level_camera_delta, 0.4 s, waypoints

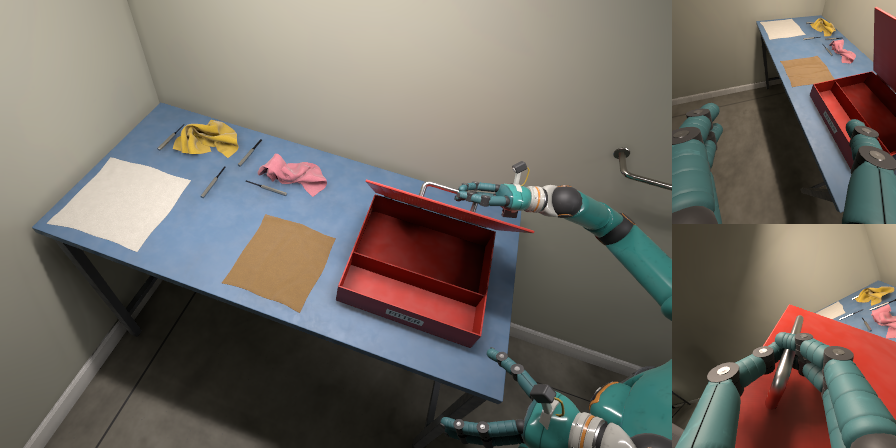R 337 687 624, -100 1 4, 4 52 86, 0, tips 0 -6 144, 12 0 143, -12 4 145. L 271 671 191, -64 57 52, 63 0 77, 126, tips 0 75 145, 12 -74 147, -12 -74 147. Base. Camera 1053, 6 79 61, 100 -7 0

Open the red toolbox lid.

R514481535492501505501t500517490i500493497m500489494 L501499500 B500500500
